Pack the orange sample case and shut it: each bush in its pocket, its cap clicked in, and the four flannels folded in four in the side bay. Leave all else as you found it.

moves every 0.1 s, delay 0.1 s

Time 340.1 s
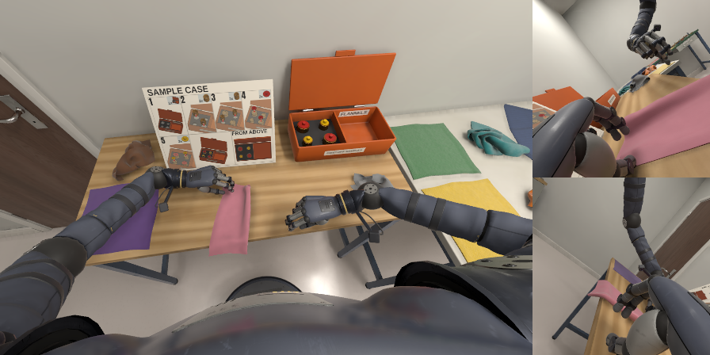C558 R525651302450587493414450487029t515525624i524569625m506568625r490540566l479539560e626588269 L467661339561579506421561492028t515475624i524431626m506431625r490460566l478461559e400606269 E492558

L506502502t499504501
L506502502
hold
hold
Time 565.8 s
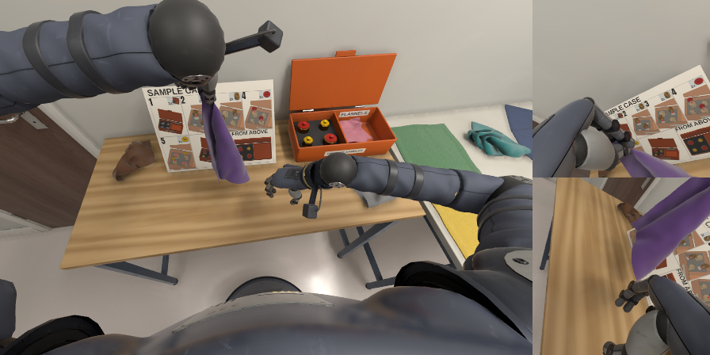C558 R514637320500600500411499545050t515515624i524579626m506579625r490540566l479539560e614586292 L472568342492598519538521410000t515457624i524454624m507449627r490458556l478459551e405538302 E492558

hold
hold
hold
hold
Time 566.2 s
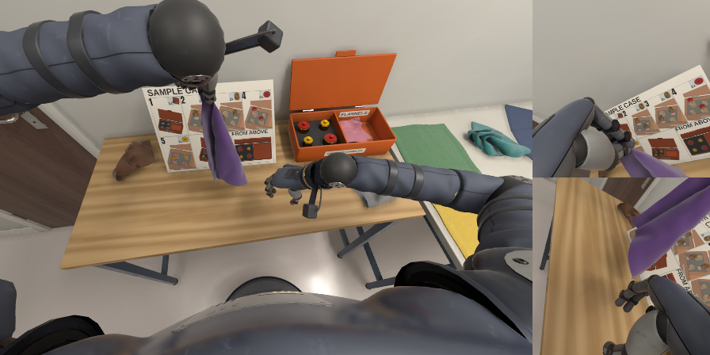C558 R514637320500600500411499545050t515515624i524579626m506579625r490540566l479539560e614586292 L472568342492598519538521410000t515457624i524454624m507449627r490458556l478459551e406538302 E492558

hold
hold
hold
hold
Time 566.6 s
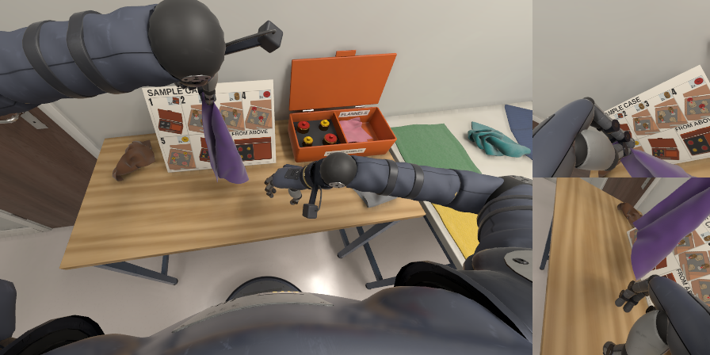C558 R514637320500600500411499545050t515515624i524579626m506579625r490540566l479539560e614586292 L472568342492598519538521410000t515457624i524454624m507449627r490458556l478459551e406538302 E492558

hold
hold
hold
hold
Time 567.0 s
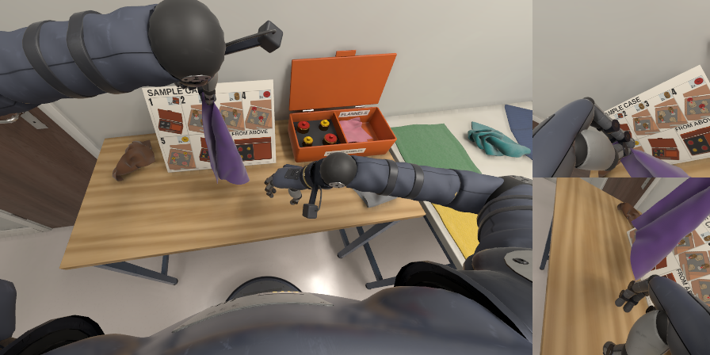C558 R514637320500600500411499545050t515515624i524579626m506579625r490540566l479539560e614586292 L472568342492598519538521410000t515457624i524454624m507449627r490458556l478459551e406538302 E492558

hold
hold
hold
hold
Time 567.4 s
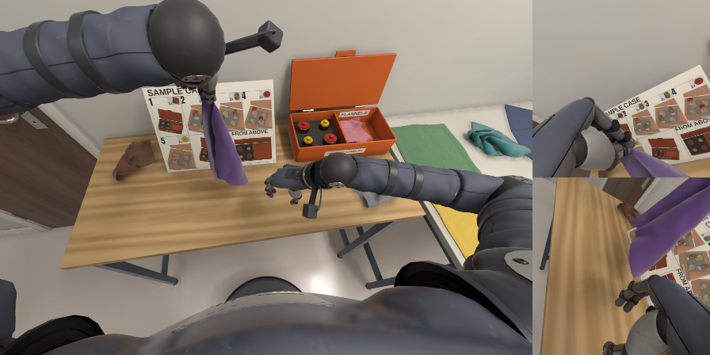C558 R514637320500600500411499545050t515515624i524579626m506579625r490540566l479539560e614586292 L472568342492598519538521410000t515457624i524454624m507449627r490458556l478459551e406538302 E492558

hold
hold
hold
hold
